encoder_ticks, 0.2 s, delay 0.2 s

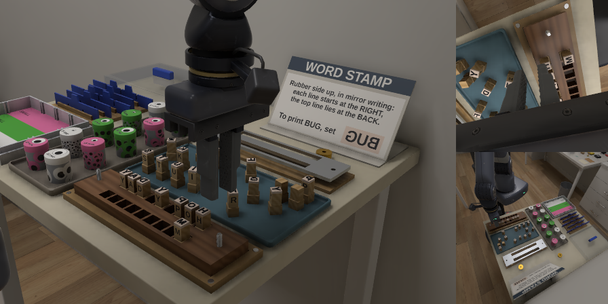R joints 52 31 106 0 43 -116, 286 -288 74, -1 0 -100, -90 43 1, 18. Torso joints 500. Base. Camera -165 -457 333, 86 30 -41, 34 -94 1
2636,2398,3257,2045,2541,731,18,500,0,0,2048

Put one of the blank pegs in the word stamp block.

2576,2512,3058,2049,2626,859,18,500,0,0,2048
